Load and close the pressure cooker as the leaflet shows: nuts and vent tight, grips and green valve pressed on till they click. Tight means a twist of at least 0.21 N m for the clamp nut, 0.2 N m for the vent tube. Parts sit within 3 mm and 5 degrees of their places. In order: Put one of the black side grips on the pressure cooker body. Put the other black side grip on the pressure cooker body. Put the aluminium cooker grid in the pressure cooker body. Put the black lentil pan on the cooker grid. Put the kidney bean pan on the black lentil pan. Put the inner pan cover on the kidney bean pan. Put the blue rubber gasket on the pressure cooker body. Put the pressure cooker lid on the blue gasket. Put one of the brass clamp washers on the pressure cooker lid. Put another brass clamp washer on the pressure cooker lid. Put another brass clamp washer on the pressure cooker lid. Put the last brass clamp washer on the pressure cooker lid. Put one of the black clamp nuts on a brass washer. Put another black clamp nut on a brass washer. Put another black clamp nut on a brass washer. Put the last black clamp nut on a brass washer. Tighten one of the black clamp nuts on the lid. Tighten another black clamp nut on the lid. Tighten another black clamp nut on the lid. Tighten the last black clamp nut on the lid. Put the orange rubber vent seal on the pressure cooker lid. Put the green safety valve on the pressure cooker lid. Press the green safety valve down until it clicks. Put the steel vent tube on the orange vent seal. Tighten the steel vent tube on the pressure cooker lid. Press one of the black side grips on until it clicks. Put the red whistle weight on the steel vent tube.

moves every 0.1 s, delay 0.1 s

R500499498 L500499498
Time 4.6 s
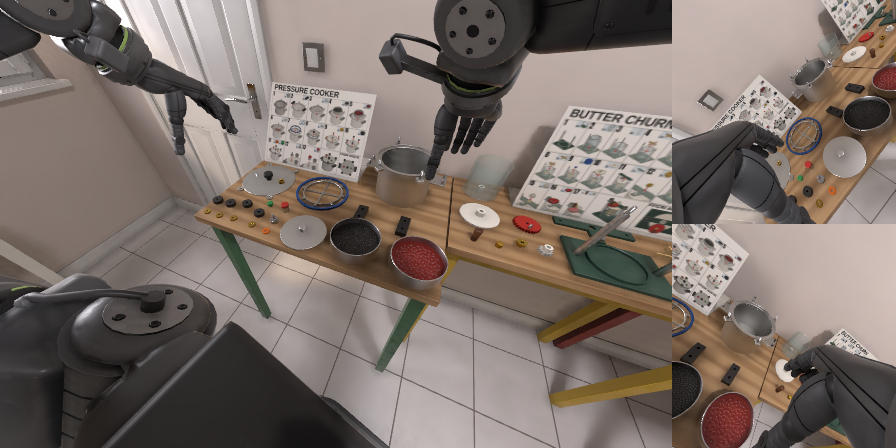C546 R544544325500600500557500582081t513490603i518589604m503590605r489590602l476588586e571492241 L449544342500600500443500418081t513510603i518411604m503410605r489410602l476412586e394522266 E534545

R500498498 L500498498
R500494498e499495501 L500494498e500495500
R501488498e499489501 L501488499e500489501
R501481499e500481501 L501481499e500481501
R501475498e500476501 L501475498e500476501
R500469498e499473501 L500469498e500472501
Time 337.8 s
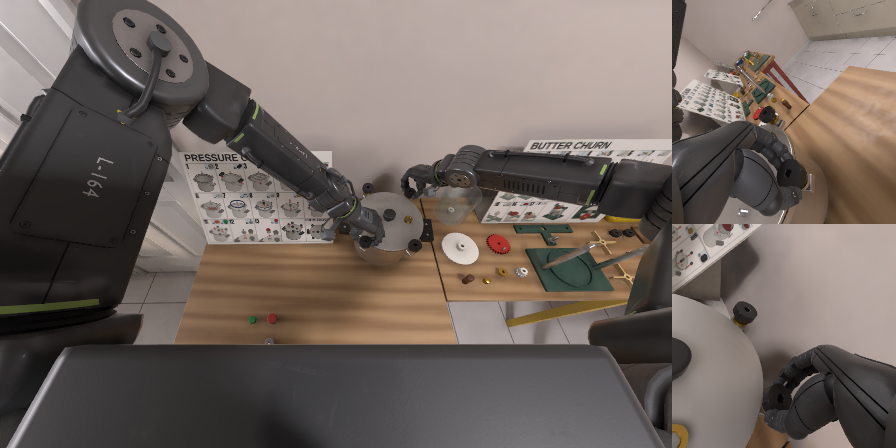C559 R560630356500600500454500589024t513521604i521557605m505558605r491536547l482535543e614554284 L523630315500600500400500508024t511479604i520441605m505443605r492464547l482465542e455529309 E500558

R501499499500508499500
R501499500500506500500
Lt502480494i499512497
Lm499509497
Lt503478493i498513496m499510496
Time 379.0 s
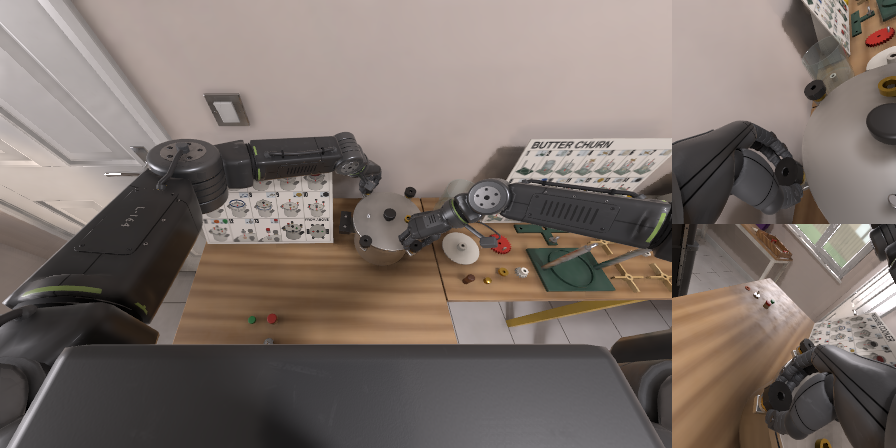C559 R555630312502600500400502507025t512522604i520560605m505559604r492533552l483533547e626555265 L528629359498600499421498438026t513477604i520439605m505439605r492466553l483467548e446567310 E500558

R498498498501553502500r500500498l500500498e508509477 L500498500500555497500i499509498r500500498l500500498
R498498498501537502500 L500498498500538497500t499490497m500508497r500500498
R498498499r500501498l500501498 Lt498490497i499507498m500507498r500500498l500499498
Lt498490498m501506499r500500498
Rt502512497i499493499m499494499 Lt499493498i499503499m501503499r500499498
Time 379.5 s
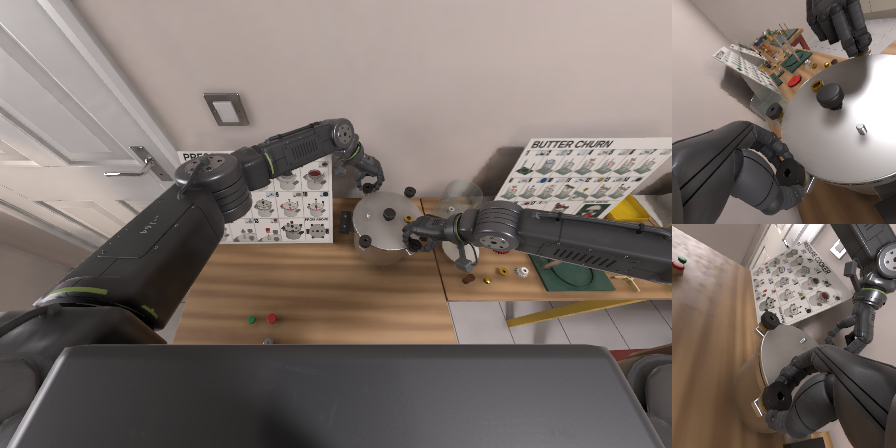C559 R555629311500600500425500566025t512521604i520560605m506558604r492534549l482534544e628557257 L528629360500600500400500498026t513479604i520441605m505441605r492467550l482467545e454572308 E500558

Rm499495499r499501499l500501499 Lt500492498m500504498l500499499
Lm500505498
Rt502510498i499495499m500496499 Lt500491498i499505499r499499499l500499499
Rt502508498m500497499r500501499
Rt502507499i500496499m500498499
R498499499t502506499i500497499 Lm500506498r500499499
hold
Rt502508498i499496499
Rt502511498i499495499m500497499
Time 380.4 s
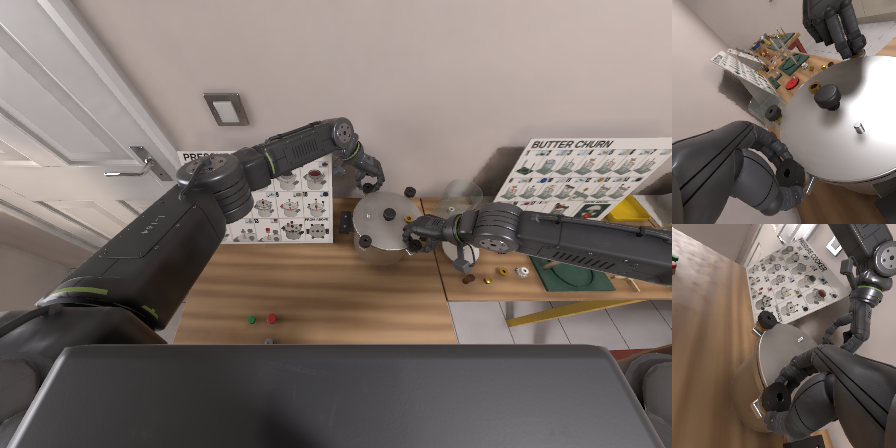C559 R554629311500600500426500567026t512520604i520559605m505557605r492536547l482535543e628557257 L528629360500600500400500500027t513479604i520440605m505440605r491464547l482465543e455572308 E500558

Rt502512497m500496499
Rt502514497i499494499m500495499
Rt502511498i499495499m500496499 Lt500492498i500504499m500505498
R498498499501499500500t501505499i500498499m500499499 L499498499500499500500t500497500i500502500m500502500
R498499499500496500500t501500500i501500500m500500499 L499498499500497500500t500501500i500499500m500499500
R498499499500482500500t500499500i500501500m500501500 L498498499500483500500t500501500
R499500499500465499500t500499500i500502500m500502500 L498499499501465500500t500501500i500498500m500498500
R499500499500451499500t500498500i500502500m500503500 L497500498500450500500t500502500i500497500m500497500
R498499500500443500500t500496500i500504500m500504500 L498500496500443499500t500503500i500497500m500497500e478486503
